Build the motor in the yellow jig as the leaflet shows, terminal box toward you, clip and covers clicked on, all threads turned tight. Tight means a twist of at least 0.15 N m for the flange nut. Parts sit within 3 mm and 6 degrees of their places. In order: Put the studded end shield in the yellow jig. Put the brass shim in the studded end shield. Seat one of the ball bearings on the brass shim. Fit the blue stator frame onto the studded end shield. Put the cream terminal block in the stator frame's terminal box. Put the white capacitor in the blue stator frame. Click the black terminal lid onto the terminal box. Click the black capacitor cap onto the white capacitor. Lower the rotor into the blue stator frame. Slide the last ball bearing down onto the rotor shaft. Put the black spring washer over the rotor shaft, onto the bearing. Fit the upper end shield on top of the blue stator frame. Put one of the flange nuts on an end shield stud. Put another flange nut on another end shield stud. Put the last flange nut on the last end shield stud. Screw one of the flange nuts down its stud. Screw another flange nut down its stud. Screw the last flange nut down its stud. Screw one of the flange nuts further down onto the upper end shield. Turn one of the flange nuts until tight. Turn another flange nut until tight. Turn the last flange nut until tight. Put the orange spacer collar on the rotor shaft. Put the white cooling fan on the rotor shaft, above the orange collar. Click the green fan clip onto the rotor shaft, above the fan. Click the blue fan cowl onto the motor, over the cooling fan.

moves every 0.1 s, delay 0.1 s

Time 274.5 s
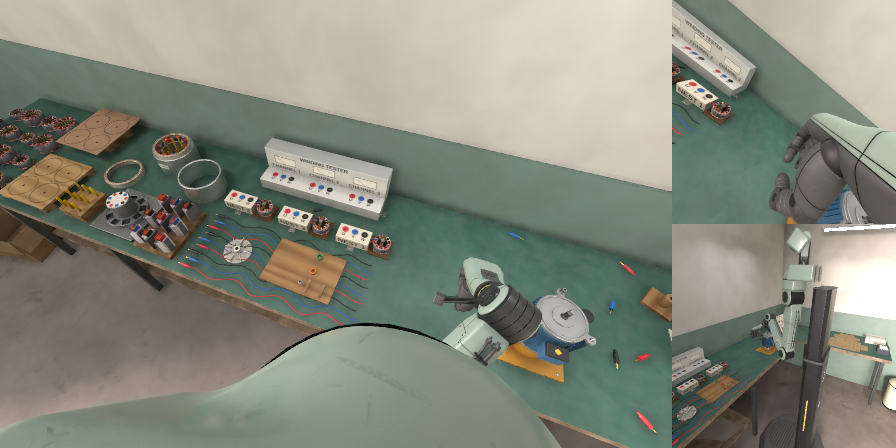C554 R573674323502600503535496593009t522536629i523576631m508553589r486548580e509665247 E519554

R448500515
R451500515
R453502514
R454508514
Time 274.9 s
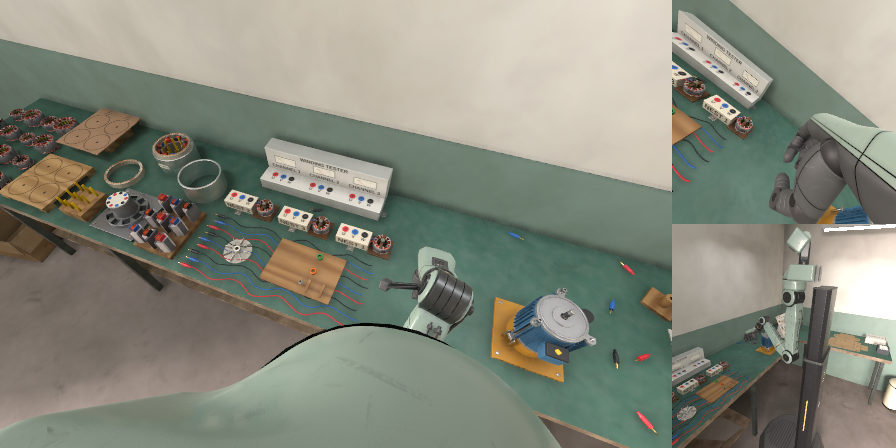C554 R549674330502600503535496593009t522536629i523576631m508553589r486548580e501666240 E519554

R456511514
R455519513
R455527513
R456532513
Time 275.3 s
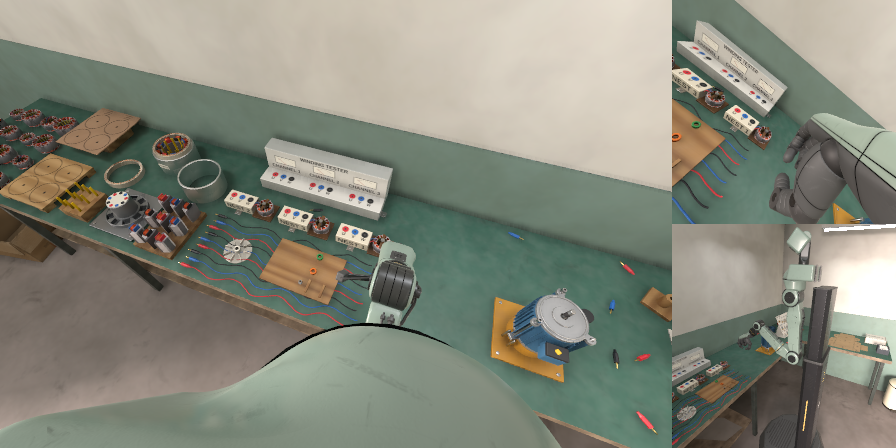C554 R529679336502600503535497593009t522536629i523576631m508553589r486548580e501665232 E519554

R455533513
R454535513500499501500
R453536514
R452536515
